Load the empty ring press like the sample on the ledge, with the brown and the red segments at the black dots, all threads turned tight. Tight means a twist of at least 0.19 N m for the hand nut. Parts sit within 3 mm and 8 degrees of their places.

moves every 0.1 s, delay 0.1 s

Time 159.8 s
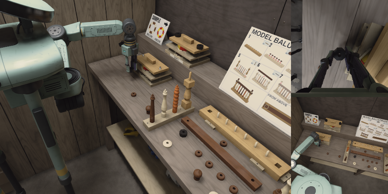C537 R480666543500600500566500576032e391613522

R522477545501465500500e536489504
R523481546501464500500e541490504
R522487543501467500500
R520491540502470500500
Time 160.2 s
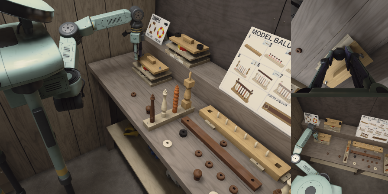C537 R488658560500600498526502597032e406611525

R517495532502476500500
R514497525502481500500
R509500517501487500500
R506501512501492500500
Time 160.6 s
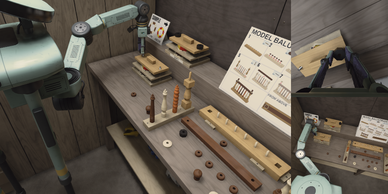C537 R496654575500600499486501599032e421611526

R502501506501496500500
hold
hold
R500500500
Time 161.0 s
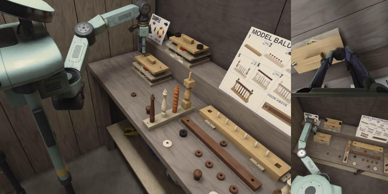C537 R497655577500600500481500598032e424611526

R500501500
R500505500500501500500
R500509500
R500508500
R500506500
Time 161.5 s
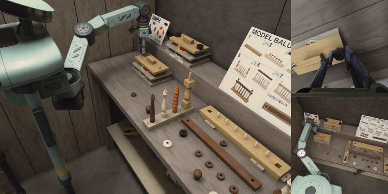C537 R497657577500600500482500598032e424612526

R500504500
R500505500
R500505500
R500505500
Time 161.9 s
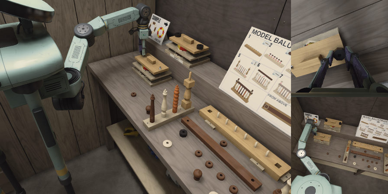C537 R496659577500600500482500598032e423613527

hold
hold
R500501500500513500500
R500501500500528500500
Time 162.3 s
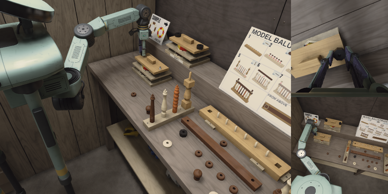C537 R497660577500600500482500598032e423613527

R500501500500543500500
R500501500500553500500
R500501501500558500500
R500501501500560500500
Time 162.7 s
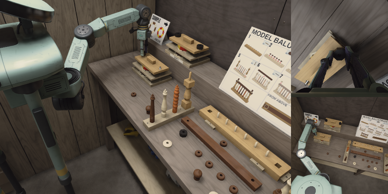C537 R497660577500600500537500593032e423615527

R500501501500560500500
R500501501500559500500
R500501501500558500500
R501501501500559500500
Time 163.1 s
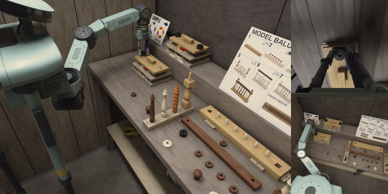C537 R497660577500600500595500531032e423617528

R501501500500559500500
R501501500500559500500
R501501500499560500500
R501501500499559500500
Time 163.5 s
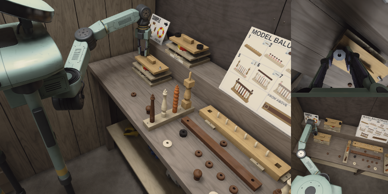C537 R497660577500600500591500458032e423619529

R501501500500558500500
R501501500499559500500
R501501500499560500500
R501501500500559500500
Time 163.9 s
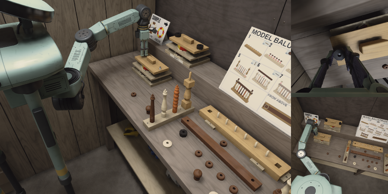C537 R497660577500600500516500401032e423621529

R501501499499559500500
R501501499499558500500
R500501499499559500500
R500501499499559500500
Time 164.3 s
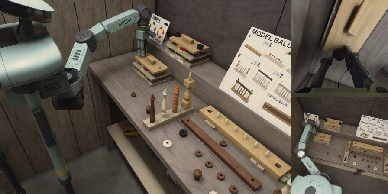C537 R497660577500600500436500423032e423622530

R500501499499559500500e500496499
R500501499499558500500
R500501499499560500500
R500501499500558500500
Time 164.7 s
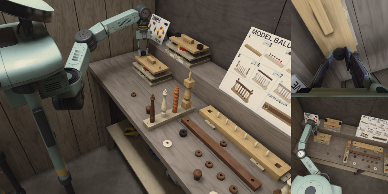C537 R497660577500600500401500488032e423622530

R500501500500548500500
R500501500499536501500
R500501500500520501500
R500501499500507500500
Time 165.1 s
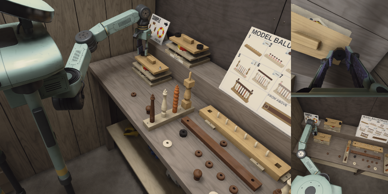C537 R497660577500600500423500564032e423623530

hold
hold
R500501500500500501512
hold
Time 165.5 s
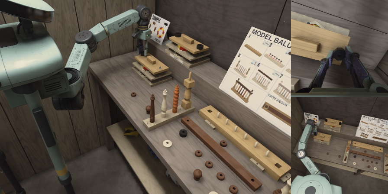C537 R497660577500600500427500569032e423623530

hold
hold
R500499500500498500500
R500499500500487500500
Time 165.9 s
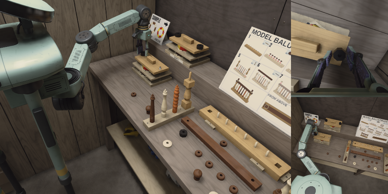C537 R497661577499600500428499569045e423623530

R501500500500474500500
R500500500500459500500
R500500500500448500500
R500500501500444500500
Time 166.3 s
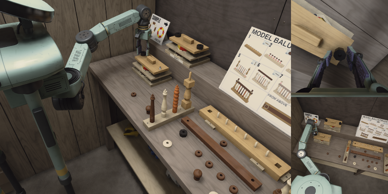C537 R497660577499600500412499548045e424623530

R500500500500442500500
R500500500500442500500
R500499500501443500500
R500500500501444500500
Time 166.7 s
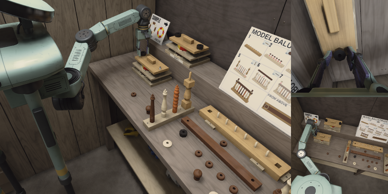C537 R497660577500600499409499458044e423621529

R500500500500443500500
R500500500500443500500
R500500500500443500500
R500500500500443500500
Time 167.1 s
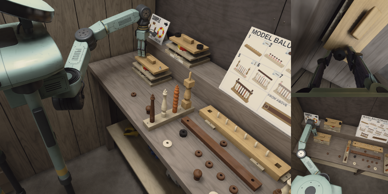C537 R497660577500600500471500404044e423619529

R500500500500443500500
R500500500500443500500
R500500500500444500500
R500500500500444500500
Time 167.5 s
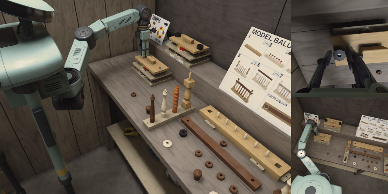C537 R497660577500600500542500409044e423617528

R500500500500444500500
R500500500500442500500
R499500500500443501500
R500500500500442501500
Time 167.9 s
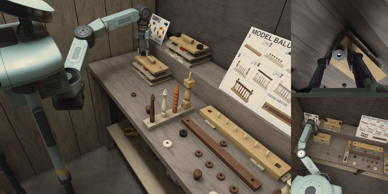C537 R497660577500600500598500480045e423615527

R500499500501444500500
R500500500501443500500
R500500500500443500500
R501500500500443500500
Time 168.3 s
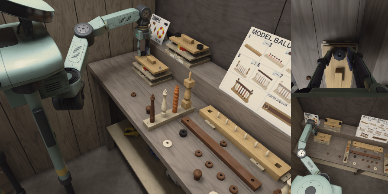C537 R497660577499600500580500561045e423612526

R500500500500444500500
R500499500500455500500
R500500500500466500460
R500500500500481500460
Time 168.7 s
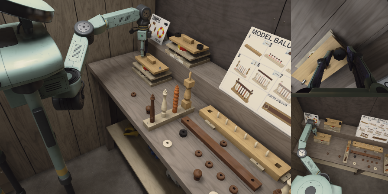C537 R497660577500600500514500599044e424609525

R499500500500493500460
R500500500500499500460
R500500500
hold
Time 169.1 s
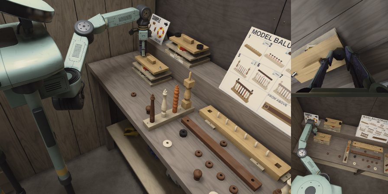C537 R497660577500600500497500600033e424608525

hold
hold
R500500500500503500500
R500500500500513500500
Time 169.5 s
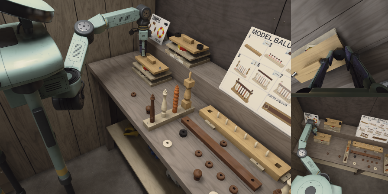C537 R497660577499600500497500600032e424608525

R500500500500526500500
R500500500500541500500
R500500500500551500500
R500500500500556500500
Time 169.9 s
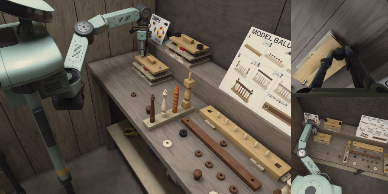C537 R497660577499600500532500595032e424609525

R500500500499557500500
R500500500499558500500
R500500500499558500500
R500500500499557500500
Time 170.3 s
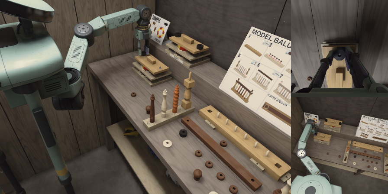C537 R497660577500600500592500540032e423613527

R500500500499556500500
R500500500499556500500
R500500500499556500500
R500500500499557500500
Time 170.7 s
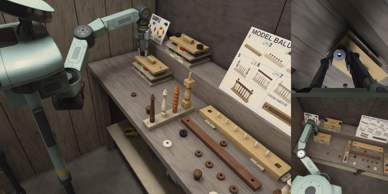C537 R497660577500600500591500459032e423615528

R500500500499557500500
R500500500499557500500
R500500500500558500500
R500500500500557500500
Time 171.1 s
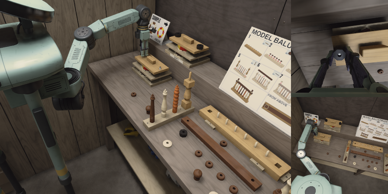C537 R497660577500600500530500405032e422618529

R500500500499557501500
R501500500500557501500
R501500500500557500500
R500500500500556500500
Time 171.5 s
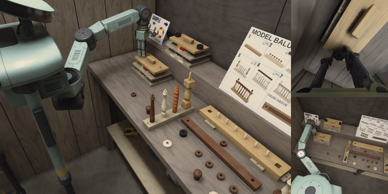C537 R497661577500600500448500415032e423620529

R500500500500557500500
R500500500500558500500
R501500500500557500500
R501500500500558500500
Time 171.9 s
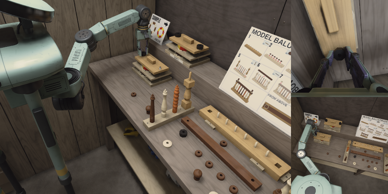C537 R497661577500600500405500470032e423622530

R500500500500556500500
R500500500500547500500
R500500500500535500500
R500500500500520500500
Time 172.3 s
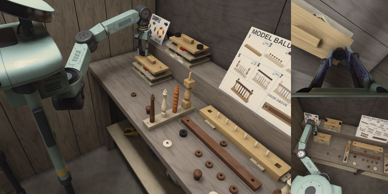C537 R497661577500600500416500555032e423623530

hold
hold
hold
R500500500500500500512
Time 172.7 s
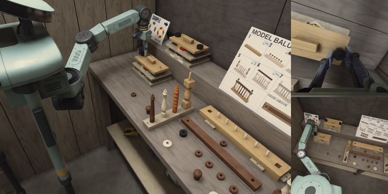C537 R497661577500600500427500569032e423623530

hold
hold
hold
hold
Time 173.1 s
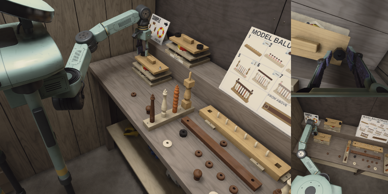C537 R497661577500600500427500569045e423623530

hold
R500500500500493500500
R500500500500481500500
R500500500500466500500
R500500500500453500500
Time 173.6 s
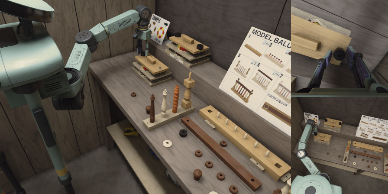C537 R497661577500600500419500559045e423623530

R500500500500445500500
R500500500500443500500
R500500500500442500500
R500500500500442500500
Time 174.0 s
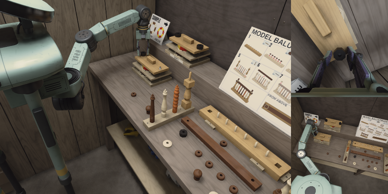C537 R497661577500600500401500488045e423622530

R500500500500442500500
R500500500500441500500
R500500500500442500500
R500500500500442500500
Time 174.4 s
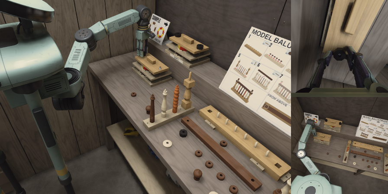C537 R497661577500600500443500417045e423620529

R500500500500442500500
R500499500500442500500
R500499500500443500500
R500500500500442500500
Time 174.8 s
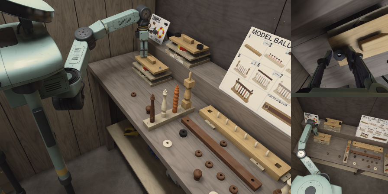C537 R497661577500600500525500403045e423618529

R500500500500443500500
R500500500500441500500
R500500500500441500500
R500500500500443501500
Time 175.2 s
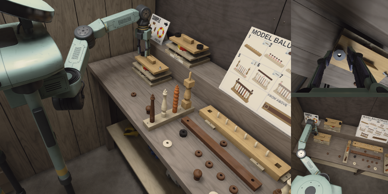C537 R497661577500600500589500455045e423616528

R500500500500443500500
R500500500500442500500
R499500500500447500500
R500500500500458500500
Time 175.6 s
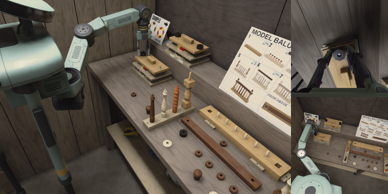C537 R497661577500600500596500527045e423613527

R500500500500473500460
R500500500500488500460
R500500500500497500460
R500500500500500500460
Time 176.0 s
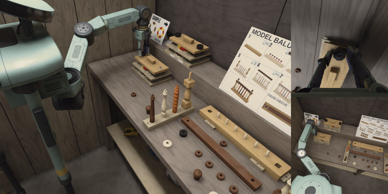C537 R497661577500600500569500573041e423611526

hold
hold
hold
hold
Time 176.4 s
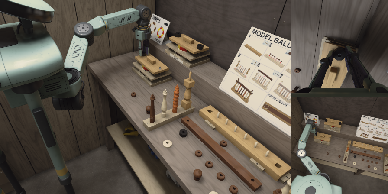C537 R497661577500600500569500573033e423611526

R500500500500507500500
R500500500500520500500
R500500500500535500500
R500500500500547500500
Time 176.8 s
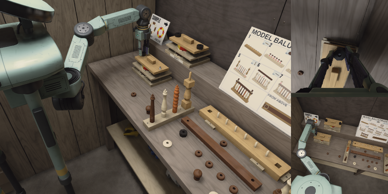C537 R497661577500600500578500563032e423612526

R500500500500555500500
R500500500500558500500
R500500500500558500500
R500500500500557500500
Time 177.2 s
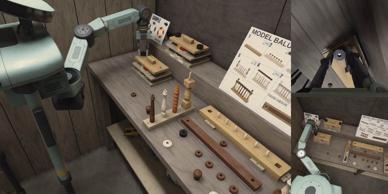C537 R497661577500600500600500492032e423614527

R500500500500558500500
R500500500500558500500
R500500500499558500500
R500500500499558500500
